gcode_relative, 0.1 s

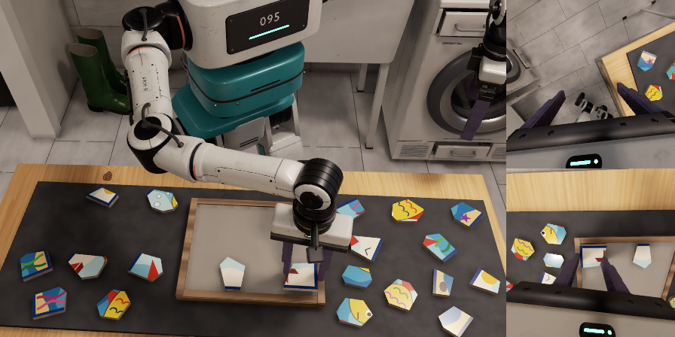R 589 -176 62, 0 0 -100, -66 -75 0, 53. L 468 332 128, 0 0 -100, 66 -75 0, 128. Base. Camera 956 -490 916, -56 31 -76, 49 87 0

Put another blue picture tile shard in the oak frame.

T1 G91 G1 X0.0 Y0.3 Z-5.1 A0.0 B0.0 C0.0 S43.5
